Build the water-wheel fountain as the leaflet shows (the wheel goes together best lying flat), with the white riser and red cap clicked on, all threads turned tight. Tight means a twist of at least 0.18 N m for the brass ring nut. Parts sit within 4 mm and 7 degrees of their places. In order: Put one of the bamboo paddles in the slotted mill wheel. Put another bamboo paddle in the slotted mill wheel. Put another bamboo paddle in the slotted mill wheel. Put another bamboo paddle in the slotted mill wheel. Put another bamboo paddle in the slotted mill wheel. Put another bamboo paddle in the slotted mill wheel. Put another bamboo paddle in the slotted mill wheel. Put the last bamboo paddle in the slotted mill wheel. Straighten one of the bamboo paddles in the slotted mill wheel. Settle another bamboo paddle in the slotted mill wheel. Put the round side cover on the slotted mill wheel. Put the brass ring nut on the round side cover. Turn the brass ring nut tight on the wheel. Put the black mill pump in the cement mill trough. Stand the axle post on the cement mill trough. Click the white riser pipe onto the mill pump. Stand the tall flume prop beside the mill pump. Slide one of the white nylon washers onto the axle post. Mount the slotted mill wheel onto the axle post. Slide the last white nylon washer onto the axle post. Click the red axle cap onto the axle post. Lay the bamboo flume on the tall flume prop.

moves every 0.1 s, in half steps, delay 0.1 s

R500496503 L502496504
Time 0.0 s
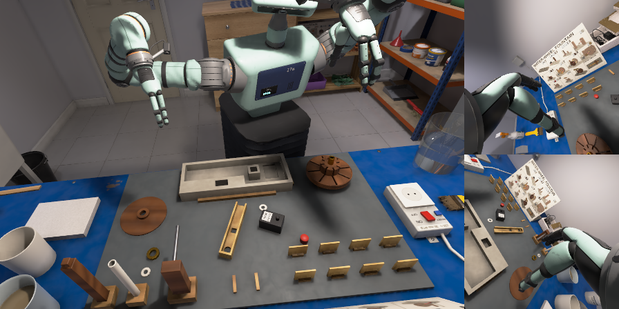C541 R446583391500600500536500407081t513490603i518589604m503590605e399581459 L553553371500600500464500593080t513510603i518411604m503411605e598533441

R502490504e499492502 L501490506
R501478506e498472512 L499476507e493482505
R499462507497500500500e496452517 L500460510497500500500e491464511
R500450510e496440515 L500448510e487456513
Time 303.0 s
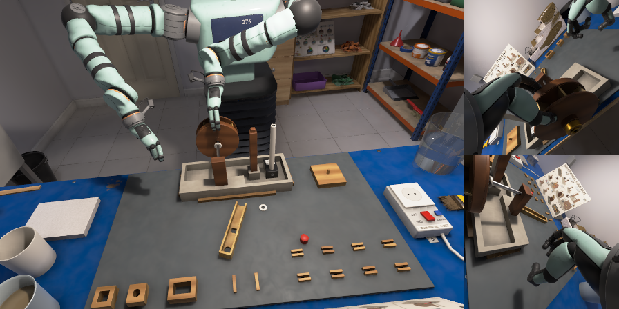C541 R432624394500600500563500423021t513516591i514562591m505537562e380539461 L477613421501600493493507599045t513490604i518433605m504432605e544543439

L502494494m500511497
L503494497
hold
L502494501
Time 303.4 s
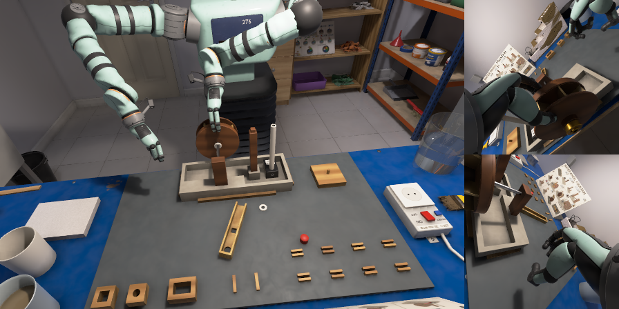C541 R432624394500600500563500423021t513516591i514562591m505537562e380539461 L477613419501600493493507599045t513490604i518433605m503432605e545544438

hold
hold
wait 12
L502496501499500502500
L506496489499500504500
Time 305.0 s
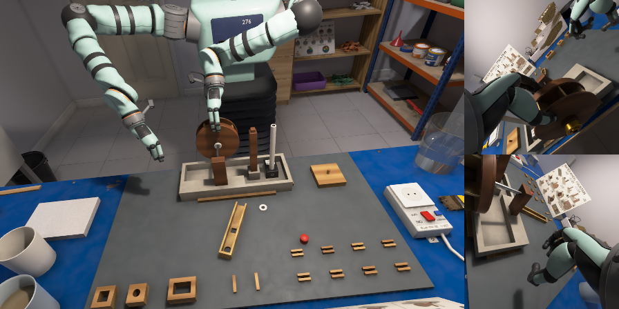C541 R432624394500600500563500423021t513516591i514562591m505537562e380539461 L477613419501600493493507599045t513490604i518433605m503432605e545544438

L510494475498500509500
L515494463499500514500
L516496456500500516500
L517496454497500516500
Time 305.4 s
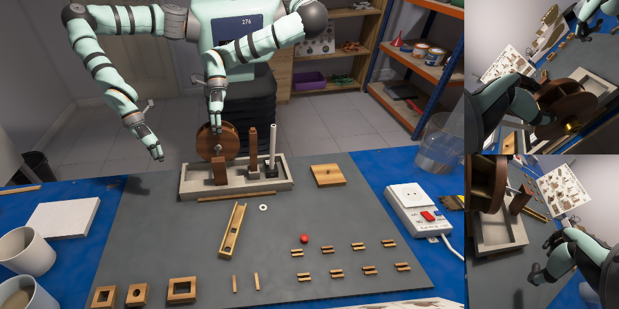C541 R432624394500600500563500423021t513516591i514562591m505537562e380539460 L479613413495600492492507599045t513490604i518433605m503432605e550546437

L517496454497500516500
L513496459499502514500
L511496468500500510500
L508496478498500506500
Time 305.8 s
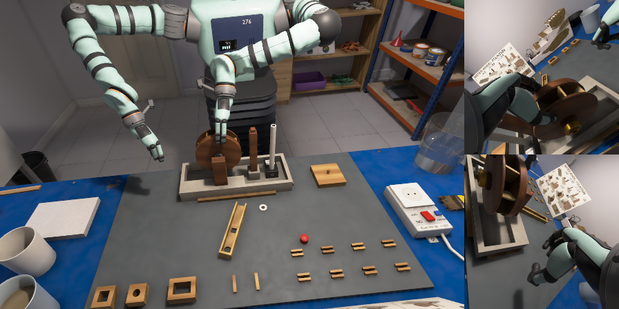C541 R432624394500600500563500423021t513516591i514562591m505537562e380539461 L481613403484598492492507599045t512490604i518433605m503432605e558551437

L506496484
L504494493
L501494498
hold
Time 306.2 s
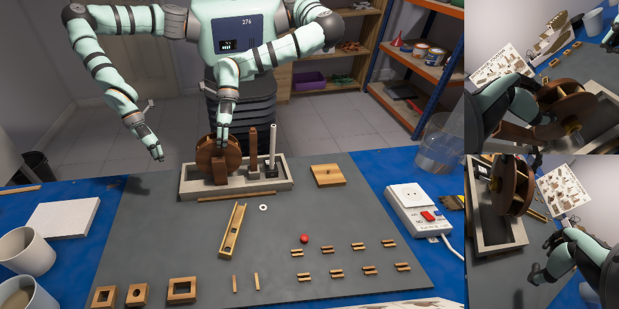C541 R432624394500600500563500423021t513516591i514562591m505537562e380539461 L482613399481598491492507599045t512490604i518433605m503432605e560552437

hold
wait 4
Lt503470493i500518496m500509498
L503492503t501487499i500508499m500504499
Lt500501500i500499500m500499500
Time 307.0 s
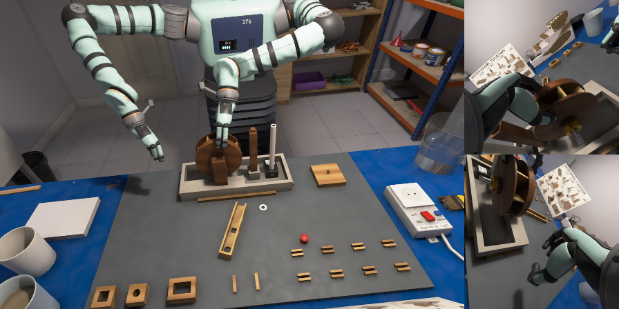C541 R432624394500600500563500423021t513516591i514562591m505537562e380539461 L482613398481598491492507599045t512490604i518433605m503432605e560552437

Lt500501500
L502492504t500501500i500498500m500498500
L502490504t500501500i500498500m500498500
L502484501t500503499i500496500m500496500
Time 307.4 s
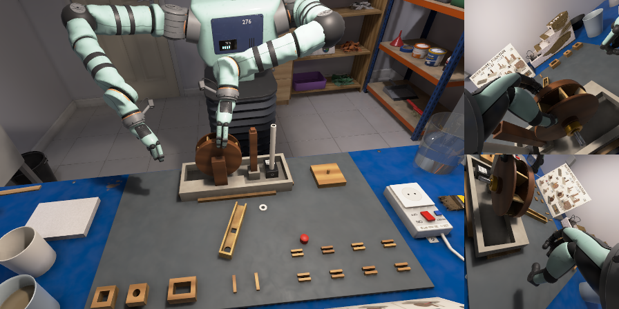C541 R432624394500600500563500423021t513516591i514562591m505537562e380539461 L482613399481598491492508599050t512493604i518431605m503431605e560552437

L502476501t501509499i500491500m500491500
L502460501t501509500
L503450503t501504500i500496500m500496500
L502454504t500499501
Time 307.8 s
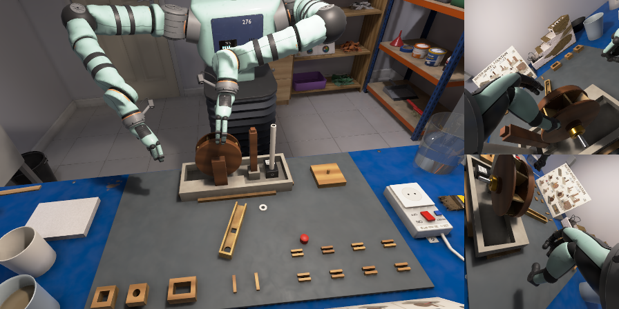C541 R432624394500600500563500423021t513516591i514562591m505537562e380539461 L482606398481598491492508599067t513502604i518422605m503422605e561549437

L502468504
L503482503t500498500
hold
Lt500499500
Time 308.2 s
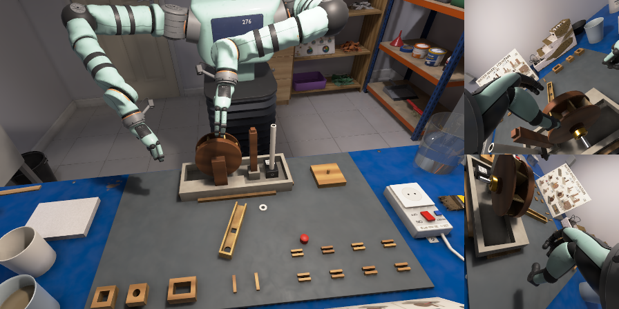C541 R432624395500600500563500423021t513516591i514562591m505537562e380539461 L482601399481598491492508599065t513500604i518422605m503422605e561545438

hold
B500499500
B503491500
B508478500
B513465499
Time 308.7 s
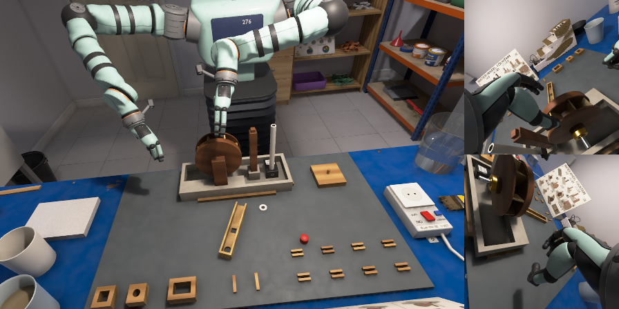C541 R432624394500600500563500423021t513516591i514562591m505537562e379539460 L482600398481598491492508599064t513499605i518422605m503422605e560545437

B516455499
B517452499
B515457499
B512467499
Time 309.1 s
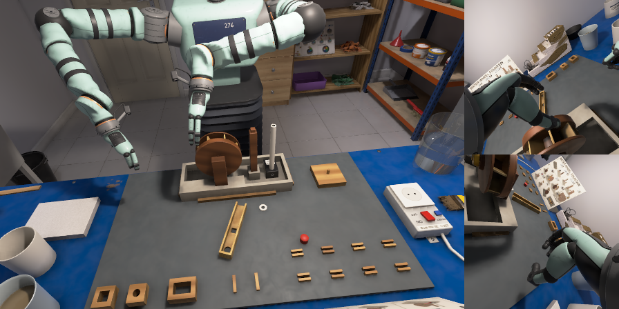C541 R416624387500600500563500422021t513516591i514562591m505537562e361539452 L465601391481598491492507599064t513499605i518422605m503422605e542545429

B507481500
hold
hold
L505496504
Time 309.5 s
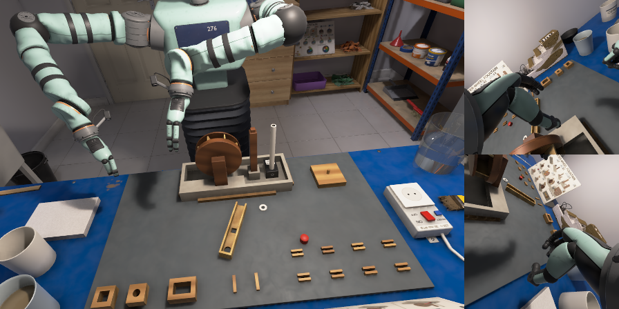C541 R403624382501600500563500422021t513516591i514562591m505537562e352538448 L453601386481598491492508599064t513499605i518422605m503422605e534544425

hold
hold
hold
hold
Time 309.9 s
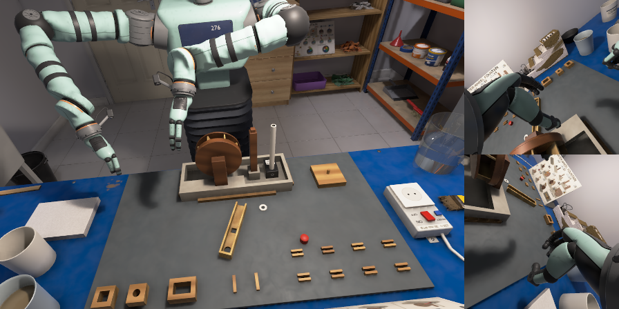C541 R404624382500600500563500422021t513516591i514562591m505537562e352539449 L454601386481598491492507599064t513499605i518422605m503422605e533545425

hold
hold
Lt500501500i499498500m500505499
L499498502t500505500i497495500m500522492
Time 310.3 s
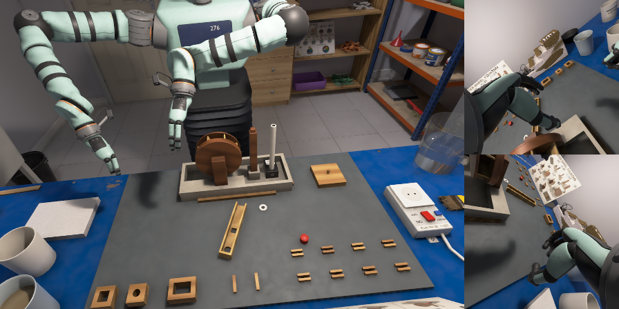C541 R404624382500600500563500422021t513516591i514562591m505537562e352539449 L454601386481598491492508599064t513499605i518422605m503422605e533545425

Lt500509499i496491499m501534477
Lt500510499i496491499m502532464
Lm501519468
hold
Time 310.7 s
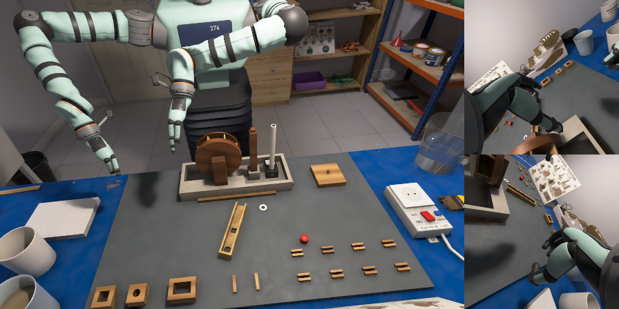C541 R404624382500600500563500422021t513516591i514562591m505537562e352539449 L453601386481598491492508599060t513507604i515413604m504457582e533545425

Lm501502494
Lm500500497
hold
L503498500t500493501i499503501
L510506490500506500500t500490499i499508499
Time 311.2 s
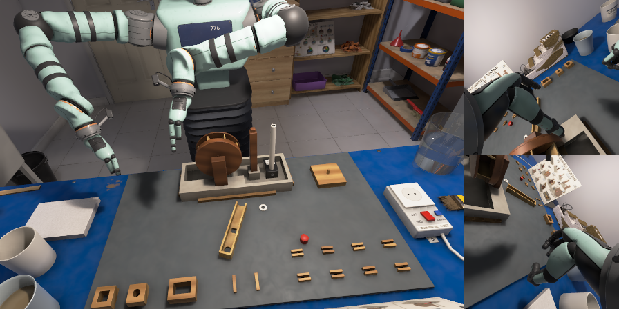C541 R404624382500600500563500422021t513516591i514562591m505537562e352539449 L453601386481598491492508599060t513510603i513413604m505463563e533545425

L522518477501514498500t500487494i500512493
L541536453504526498500t500487487i500511488
L558552436507536498500t500490488i500510488
L573566436505544497500t500490492i500510493
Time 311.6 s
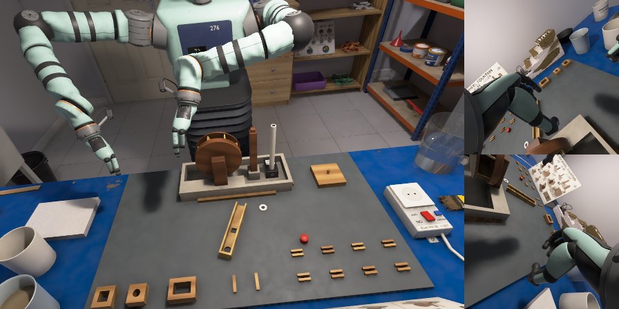C541 R404624382500600500563500422021t513516591i514562591m505537562e352539449 L458606380482598495503506600037t513495598i513427599m505463563e539550425

L584572445505546497500t500495499i500499500
L591574459505546497500t500497499i501504498m500500499
L595576470505546497500i500504499
L597576476507546498500t500496499i500502499
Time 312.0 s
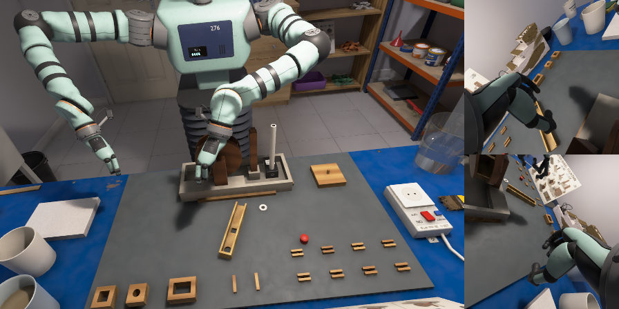C541 R404624382500600500563500422021t513516591i514562591m505537562e352539449 L475622368485599506537500593026t513487592i513432593m505463563e551561428

L599574483505546497500t500498500i500501500
L601574500507546495500t500499499i500503499
L597572518507546495500t500501500i500503500m500500501
L585566526505542497500i500501500
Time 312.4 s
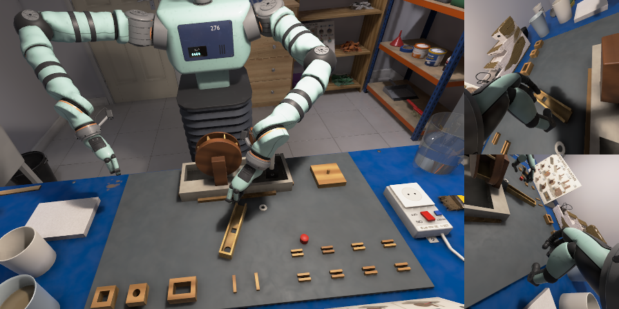C541 R404624382500600500563500422021t513516591i514562591m505537562e352539449 L497639365492598516566493575022t513484591i513437591m505463562e558575432

L569560526503534497500t500498499i500503499m500500499
L540548517501520498500t501500500i500501500m500501500
L514534509t500498500i500503500m500500499
L502518504i500499500m500500501
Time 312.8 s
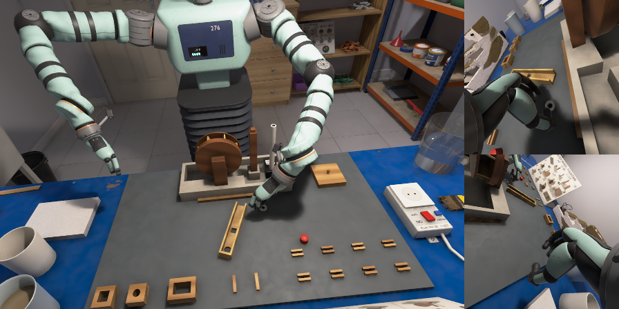C541 R404624382500600500563500422021t513516591i514562591m505537562e352539449 L512653369497598520582491556020t513484590i514440591m505463562e559585436

R500498503 L499506502t500499500
L499502502i500498500
hold
hold
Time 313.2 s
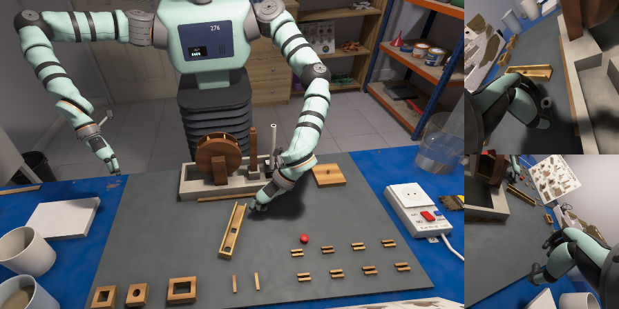C541 R404624382500600500563500422021t513516591i514562591m505537562e352539449 L512656369498598520582490556019t513483590i514439591m505463563e557587436

hold
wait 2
L499496504
hold
L500496503
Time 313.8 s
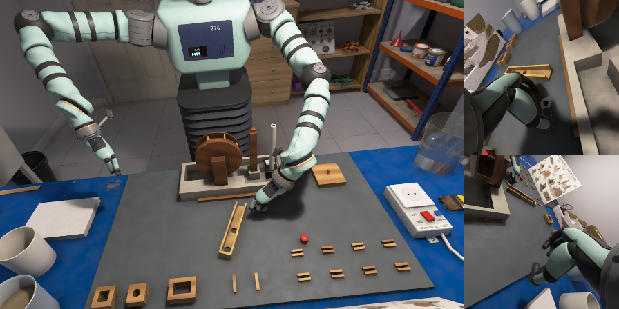C541 R404624382500600500563500422021t513516591i514562591m505537562e352539449 L512656369498598520582490556019t513483590i514438591m505463563e557587436

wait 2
L500504503500500497500
L499512502
L500516500
L500514503
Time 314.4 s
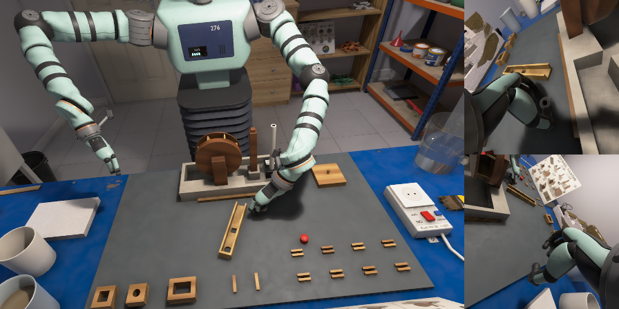C541 R404624382500600500563500422021t513516591i514562591m505537562e352539449 L512658369499598520582489556019t513483590i514438591m505463563e555587436

L500506503
hold
hold
hold
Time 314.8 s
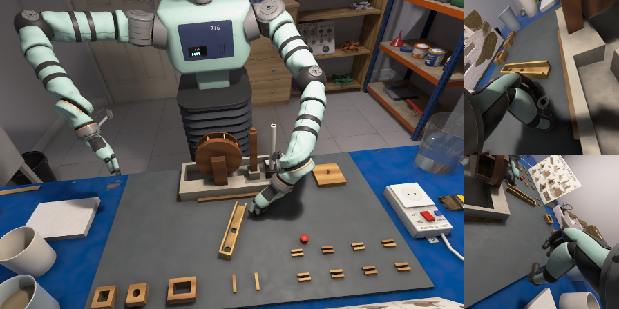C541 R404624382500600500563500422021t513516591i514562591m505537562e352539449 L511660369499598520582489556019t513483590i514439590m505463563e554589436

Li499499502
Lt501495500i500504501
hold
L503500505i501504501
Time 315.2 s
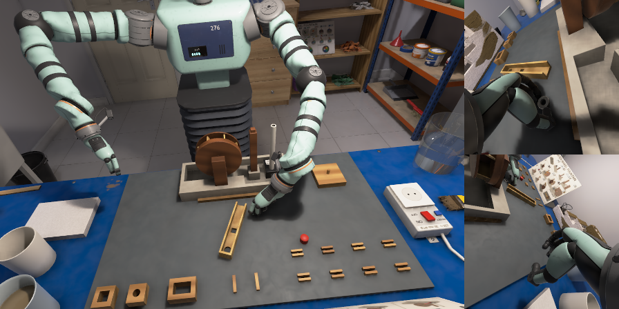C541 R404624382500600500563500422021t513516591i514562591m505537562e352539449 L511660369499598520582490556018t514482590i514440591m505463563e554589436

Lt500498500i500504501
Lt500498500i500504500
Lt500498500i500505500
Lt500498500
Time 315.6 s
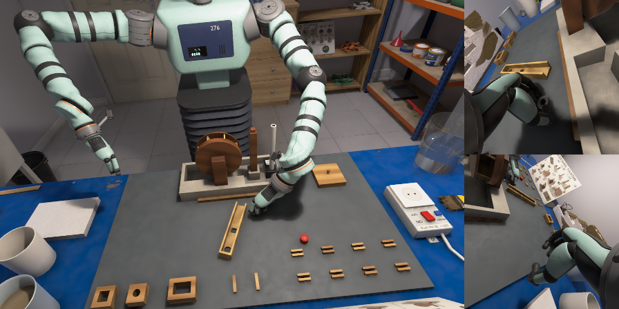C541 R404624382500600500563500422021t513516591i514562591m505537562e352539449 L511660369499598520582490556012t514477590i514443591m505463563e554589436

Lt500497500i500505500
Lt500500499i500501499m500500499
Lt500499499i500502499m500500497
hold
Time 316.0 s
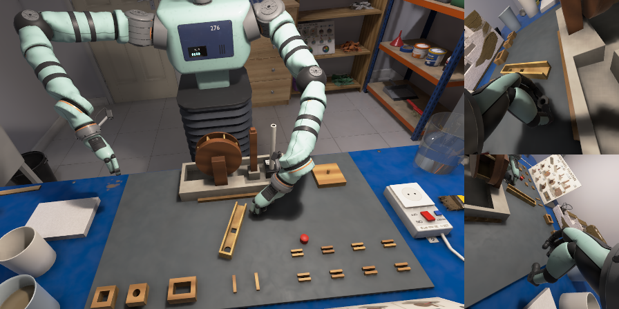C541 R404624382500600500563500422021t513516591i514562591m505537562e352539449 L511660369499598520582489556009t514476591i514445591m505463563e554589436

Lt500497499i500503500m500500497
Lm500500497
hold
Lt501497499m500500498
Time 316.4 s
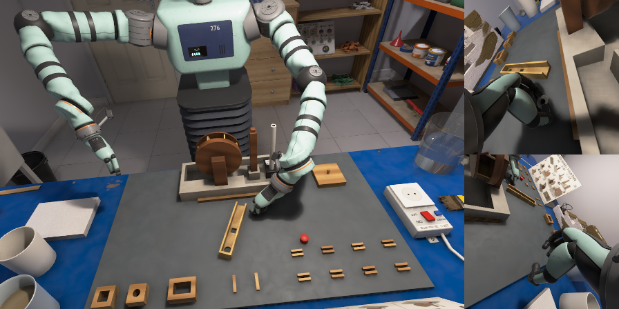C541 R404624382500600500563500422021t513516591i514562591m505537562e352539449 L511660369499598520582489556009t514477590i515445591m505463559e554589436

Lm500500498
hold
hold
hold
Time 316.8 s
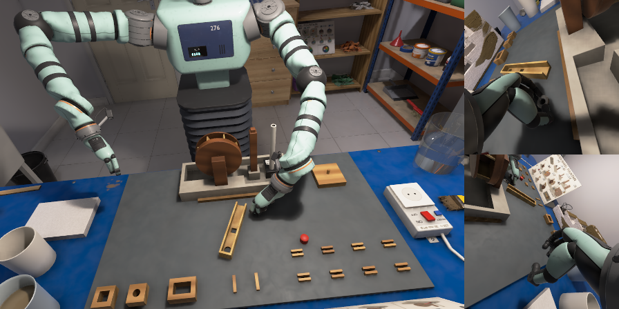C541 R404624382500600500563500422021t513516591i514562591m505537562e352539449 L511660369499598520582489556009t514477590i515445591m505463556e554589436

hold
L503494503
L503486503
L502480504
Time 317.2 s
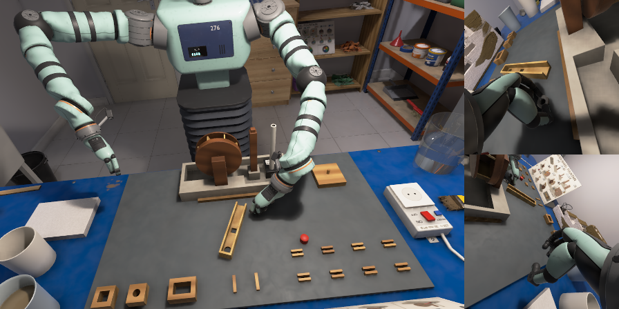C541 R404624382500600500563500422021t513516591i514562591m505537562e352539449 L511659369499598520582489556009t514477590i515445591m505463556e554589436

L502478504
L500480503t500498499
Lm500500501
L500494503
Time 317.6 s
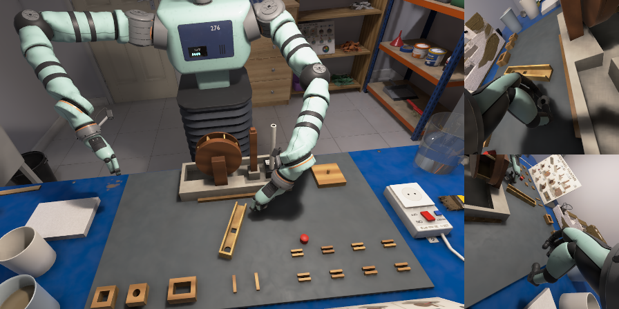C541 R404624382500600500563500422021t513516591i514562591m505537562e352539449 L511656369499598520582489556009t514477590i515445592m505463556e556587436

hold
hold
L493484499496500499500
L484468494490502497500
